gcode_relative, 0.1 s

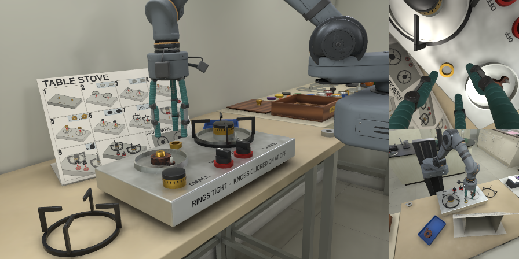R 533 257 124, 0 1 -100, -100 -10 0, 63. Camera -94 811 356, 68 -69 -27, -72 -69 -5

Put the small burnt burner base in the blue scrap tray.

G91 G1 X-9.7 Y15.6 Z2.8 A0.1 B0.0 C-7.8 S68.9
